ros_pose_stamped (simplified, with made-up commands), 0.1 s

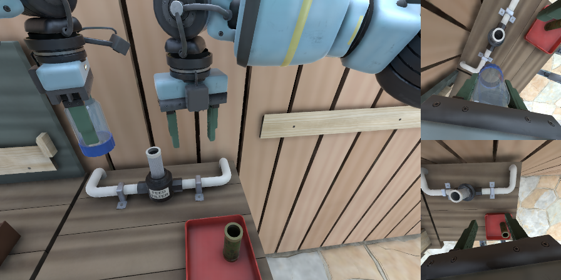R 548 -100 968, 1 0 -100, 0 -100 0, 60. L 603 78 992, 0 0 -100, -100 -7 0, 57. Base. Camera 240 -29 1182, 77 -26 -58, -32 -95 0
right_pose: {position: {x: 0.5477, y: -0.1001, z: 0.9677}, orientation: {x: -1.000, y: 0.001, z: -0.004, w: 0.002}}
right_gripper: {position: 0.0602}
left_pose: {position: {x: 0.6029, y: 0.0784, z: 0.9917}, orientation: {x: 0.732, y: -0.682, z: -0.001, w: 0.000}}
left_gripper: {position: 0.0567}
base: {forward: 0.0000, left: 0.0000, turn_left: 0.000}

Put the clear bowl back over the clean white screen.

right_pose: {position: {x: 0.5143, y: -0.1434, z: 0.9696}, orientation: {x: -1.000, y: 0.001, z: 0.000, w: 0.002}}
left_pose: {position: {x: 0.6072, y: 0.0292, z: 0.9913}, orientation: {x: 0.731, y: -0.682, z: 0.000, w: 0.000}}
left_gripper: {position: 0.0469}
base: {forward: 0.0001, left: 0.0002, turn_left: 0.001}
